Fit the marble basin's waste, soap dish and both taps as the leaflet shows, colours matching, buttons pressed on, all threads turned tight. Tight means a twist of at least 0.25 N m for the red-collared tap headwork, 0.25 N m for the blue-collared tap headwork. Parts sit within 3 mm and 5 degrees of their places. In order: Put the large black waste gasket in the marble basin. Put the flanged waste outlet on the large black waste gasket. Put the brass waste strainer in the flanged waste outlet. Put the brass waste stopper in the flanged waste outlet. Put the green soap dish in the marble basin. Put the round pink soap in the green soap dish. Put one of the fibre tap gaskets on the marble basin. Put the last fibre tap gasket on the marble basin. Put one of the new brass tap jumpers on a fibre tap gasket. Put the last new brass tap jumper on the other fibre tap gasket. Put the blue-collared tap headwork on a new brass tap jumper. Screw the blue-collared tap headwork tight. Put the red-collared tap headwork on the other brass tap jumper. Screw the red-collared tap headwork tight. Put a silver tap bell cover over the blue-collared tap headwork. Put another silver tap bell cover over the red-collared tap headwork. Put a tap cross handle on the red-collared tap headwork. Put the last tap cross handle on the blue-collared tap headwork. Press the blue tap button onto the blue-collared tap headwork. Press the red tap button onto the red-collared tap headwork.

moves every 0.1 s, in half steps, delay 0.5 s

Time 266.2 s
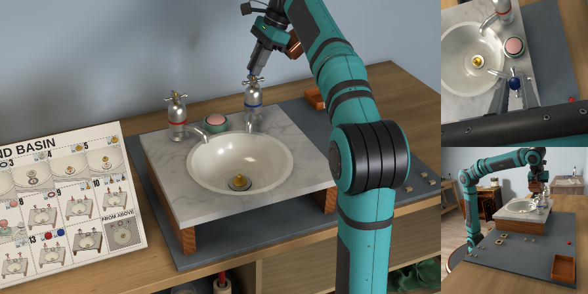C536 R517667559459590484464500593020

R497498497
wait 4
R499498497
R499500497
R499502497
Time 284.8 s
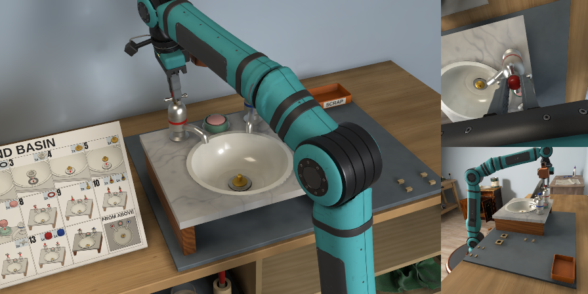C536 R468672541507600506464497593020

hold
R508496497498500506500
R508498497495500518500
R505498498492500527500
R505500498490500531500
R505500498490500531500
R505500498491500531500
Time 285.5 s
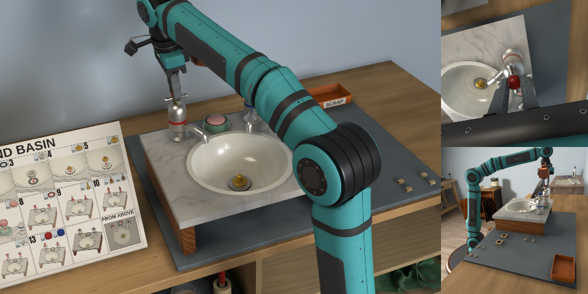C536 R468672541507600505465497593020

R505500498491500531500
R506502496492500531500
R504502495492500533500
R504502495492500533500
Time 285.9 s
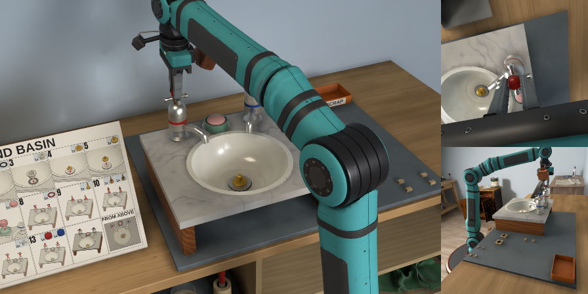C536 R468672541492600501465496593020

R504502495490500533500
R504502495491502531500
R504504495494502523500
R503506497
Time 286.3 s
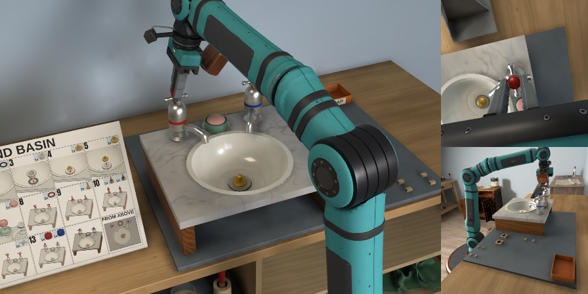C536 R468672541473596495465495594020

R503508497
R503510497
R503512497
hold
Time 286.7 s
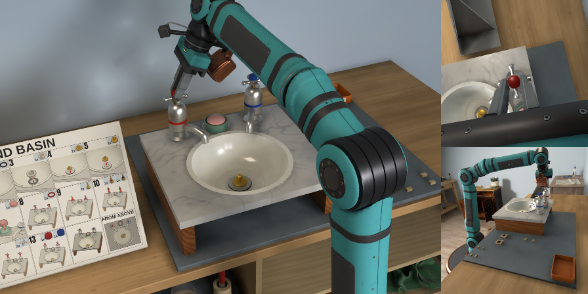C536 R468671541454588490467493594020

R503514497
R503516497
R503518497
R503522497
R503524497
R503526497
R503530497
R503498499500500500500
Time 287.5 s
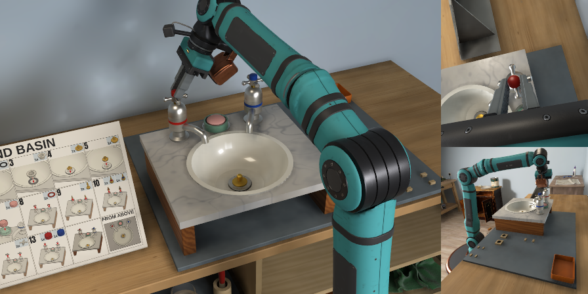C536 R468671541451587490468493594020

R503498497499500497500
hold
hold
R503498497
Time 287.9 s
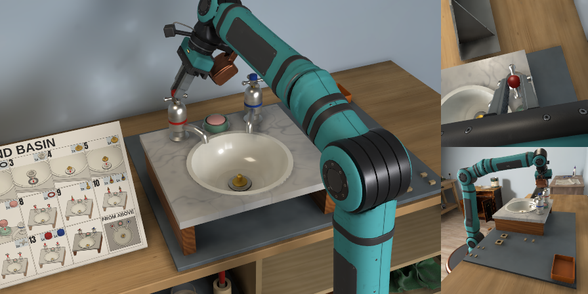C536 R468671541451586490468493594020

hold
hold
R503500497501498498500
R504502495
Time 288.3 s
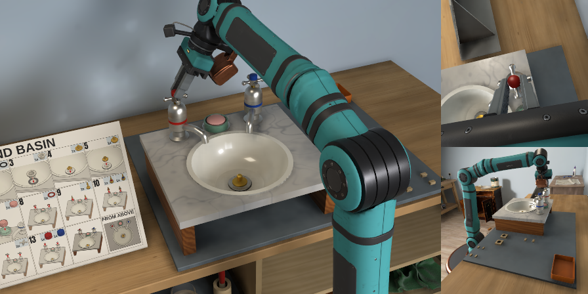C536 R468671541451587489468493594020

R503506497
R503508497
R503512497
R503514497
R503518497
R503520497
R503522497
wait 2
R503510497
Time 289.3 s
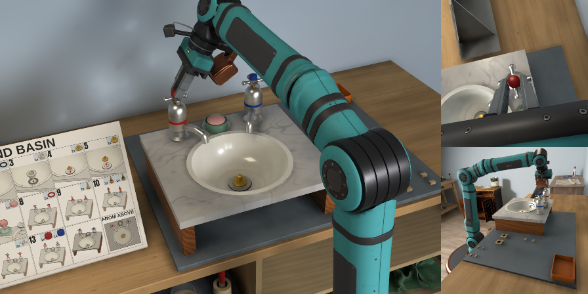C536 R468671541451587490468493594020

R503500497499500496510
R504498495499500496507
hold
hold
R501496498501498496500
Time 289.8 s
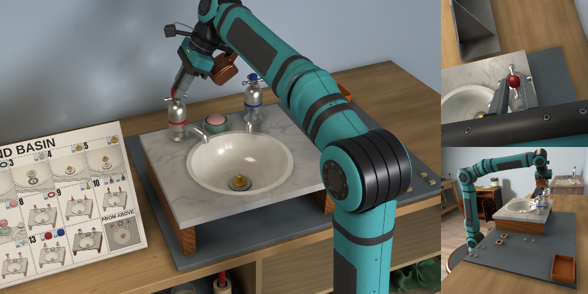C536 R468671541450586490468493594020

R500494500503498491500
R500492500505498480500
R501490498506498470500
R501488498508498465500
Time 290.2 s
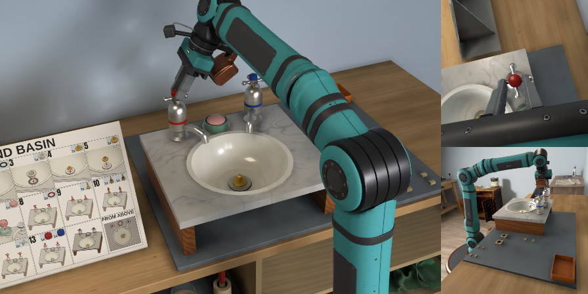C536 R468672541452587489468494594027

R501488498510498461500
R501486498510498461500
R503486499508500460500
R503486499509500460500
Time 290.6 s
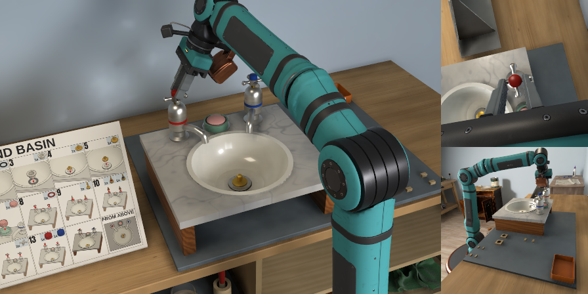C536 R468671541456589490466494594027

R503486499507500464500
R503486499507500471500
R503492499503500480500
hold
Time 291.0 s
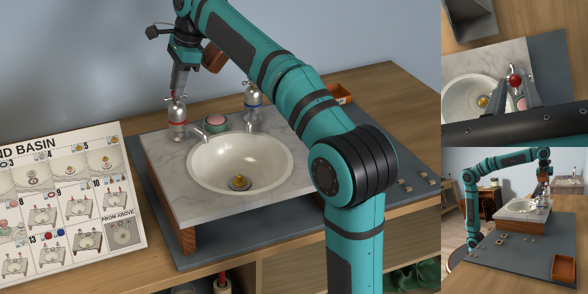C536 R468669541477597495464497593027

R503496497
hold
R503496499499500502473
hold
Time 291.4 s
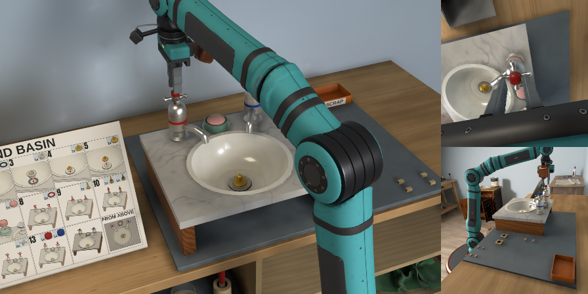C536 R468668541498600499464500593027

hold
hold
hold
hold
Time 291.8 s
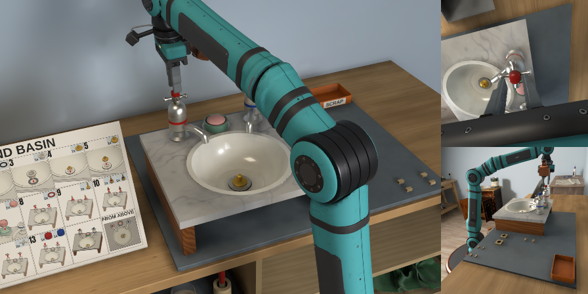C536 R468667541503600500464501593025

R503500499
R503504499
R503508499
R503510497
R503512497
R503512497
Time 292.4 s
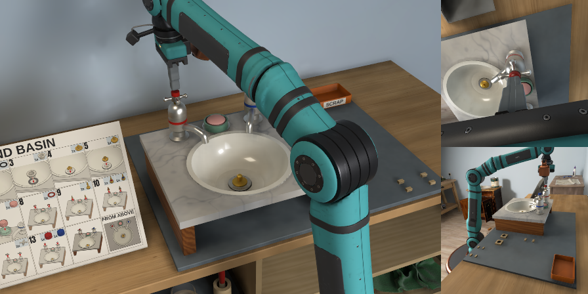C536 R468667541502600499464501593000

R503514497
R503520497
R503524497
R503528499
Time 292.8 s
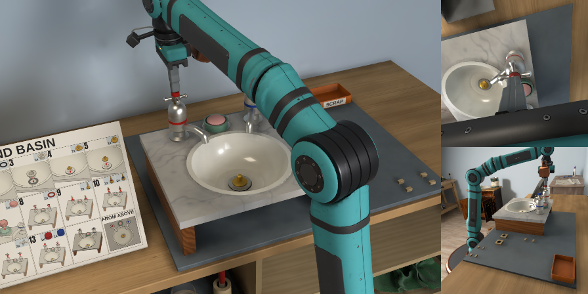C536 R468669541502600499464501593000

R503530499
hold
hold
R503498499499500497500
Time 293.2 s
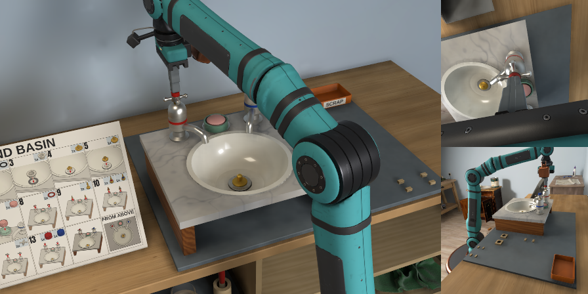C536 R468669541501600500464500593000

hold
hold
hold
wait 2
R504502495
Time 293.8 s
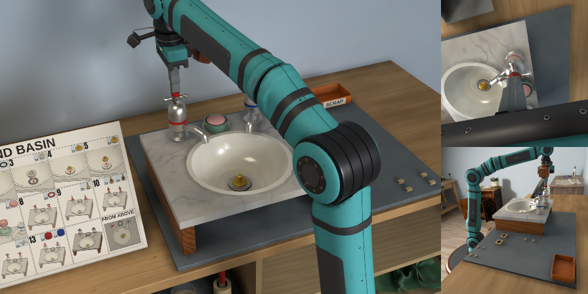C536 R468669541501600500464500593000

R504508495
R504514495
R503520497
R503526497
R503530497
R503532497
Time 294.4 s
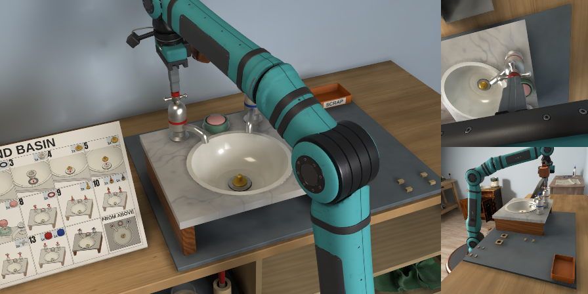C536 R468669541502600500464500593000

hold
hold
R503502499499500497500
R503504497497500497500
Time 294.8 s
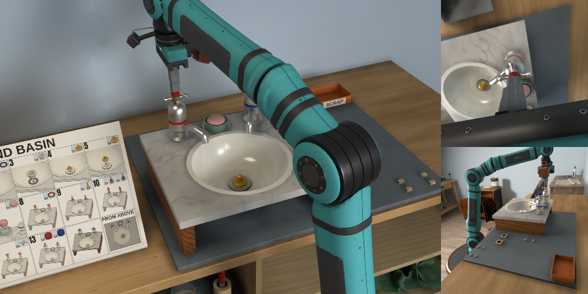C536 R468669541501600501464499593000

R504496495
R504486495497498497532
R504484495
hold
R503494497500500500500
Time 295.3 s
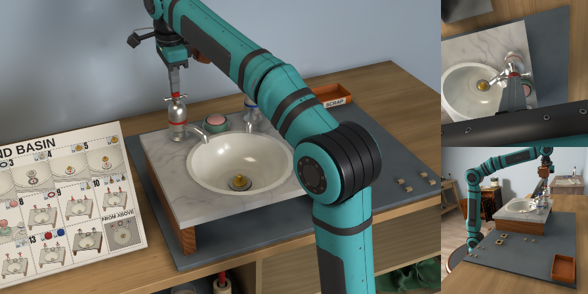C536 R468669541501600501464499593000

hold
hold
R502508501500502504500
R499520502502504507500
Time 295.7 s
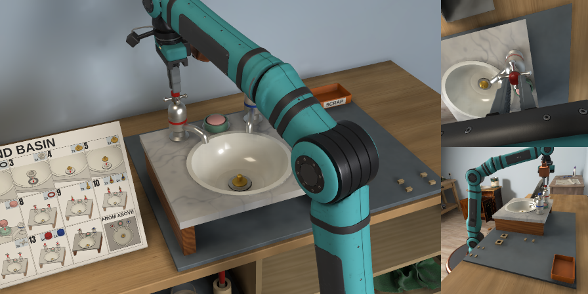C536 R468668541503600500464501593026

R500520500
R501512498
hold
R503500499
hold
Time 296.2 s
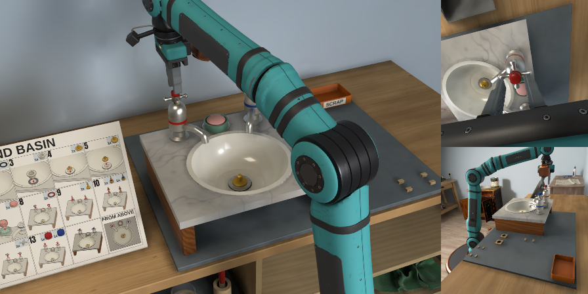C536 R468668541502600500464501593032

R503498499500500500475
hold
hold
R503498499
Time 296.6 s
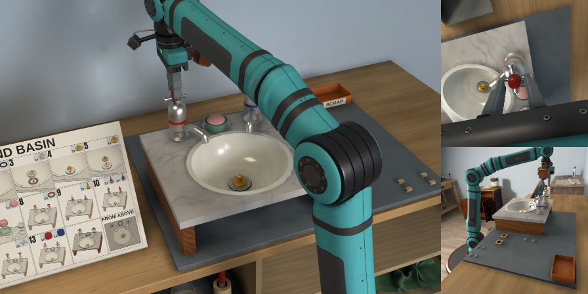C536 R468671541500600500465500594032

hold
hold
R503496499
R503492499
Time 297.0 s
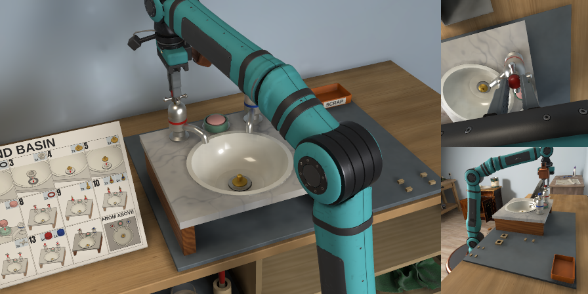C536 R468671541500600500465500594020

hold
hold
hold
R503496499
hold
hold
hold
R503496499500500500512
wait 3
R505488498
R507460498
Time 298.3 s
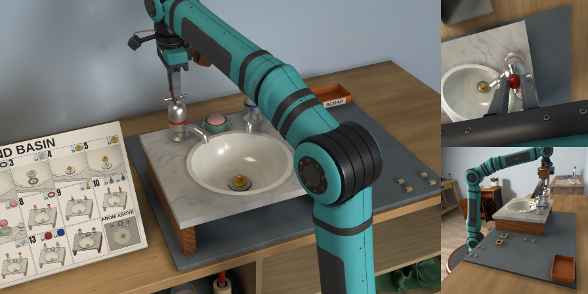C536 R468671541500600500465500594020

R520430499499500502528
R542408501
R563404502
R573412504
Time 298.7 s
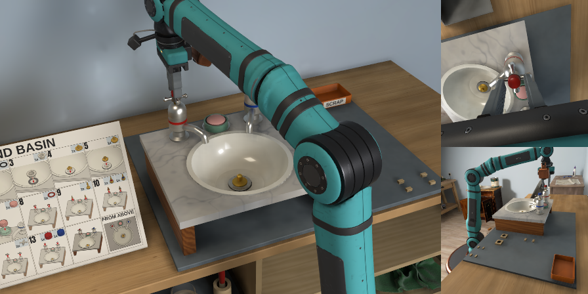C536 R468670541500600500465500594032

R564432505
R542460503
R521482501501500498500
hold
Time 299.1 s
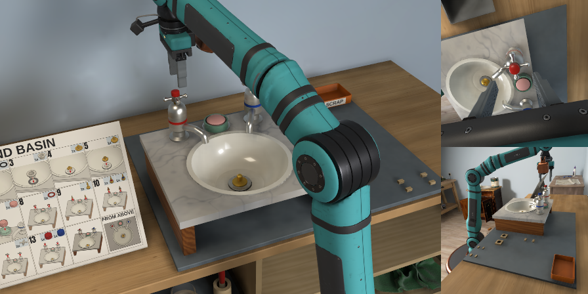C536 R472660541499600500465500594060

hold
hold
hold
hold
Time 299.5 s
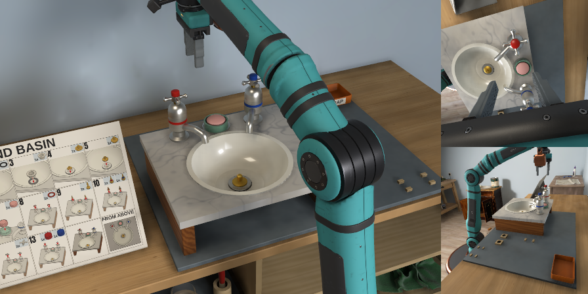C536 R482649542499600500465500594060

hold
hold
hold
hold
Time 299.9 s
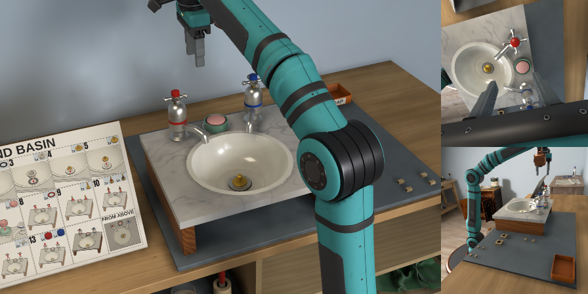C536 R482649542500600500465500594060

hold
hold
hold
hold
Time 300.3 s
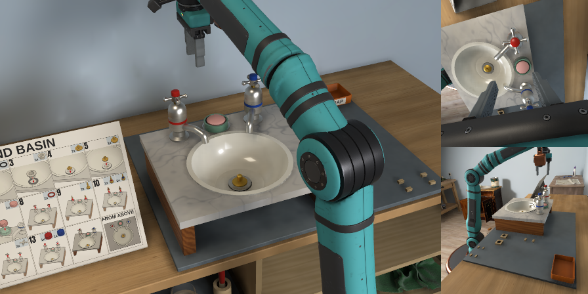C536 R482649542500600500465500594060

hold
hold
hold
hold
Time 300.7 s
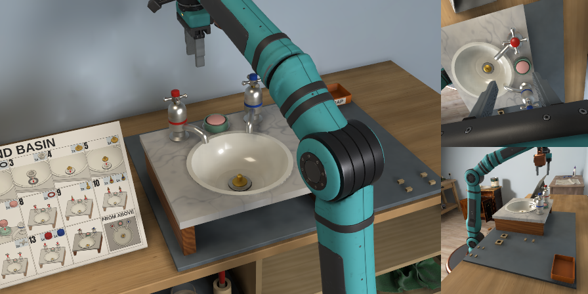C536 R482649542500600500465500594060

done
